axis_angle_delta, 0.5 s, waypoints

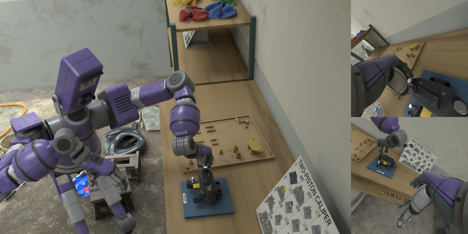R 481 -54 1089, 0 1 -100, 67 74 1, 96, tips 15 -12 123, 21 106 124, 4 106 125, -13 107 122. L 485 353 942, -3 6 -100, 37 -93 -7, 21, tips 15 -28 124, 24 -64 125, 6 -65 125, -10 -40 66. Base. Camera 1479 -371 2014, -71 43 -55, 56 83 -7

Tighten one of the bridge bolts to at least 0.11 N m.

right position: 0.0 0.0 0.0
left position: 0.0 0.0 -0.1; rotation: 0.40 -0.21 -0.89 0.2; gripper: 1.1; thumb: 0.0 -0.6 0.0; index: 0.0 0.4 0.0; middle: 0.1 0.2 0.0; ring: 0.0 0.0 -0.1
base: 0.0 0.0 0.0
